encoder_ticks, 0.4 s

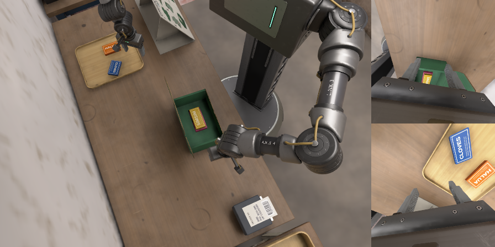R joints 79 69 -120 114 -54 -19 109, 339 -453 103, 0 0 -100, 36 -93 0, 76. L joints 90 27 -119 102 -53 -3 41, 494 171 161, 0 -16 -99, 85 -52 9, 61. Torso joints 866. Base. Camera 760 319 1325, -23 -27 -94, -65 76 -6
2942,2837,687,3348,1438,1831,3286,76,3069,2358,700,3206,1447,2012,2510,61,866,0,0,2048

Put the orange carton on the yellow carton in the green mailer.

2931,2901,714,3154,1462,1958,3423,76,3070,2358,700,3206,1446,2013,2510,61,865,0,0,2048
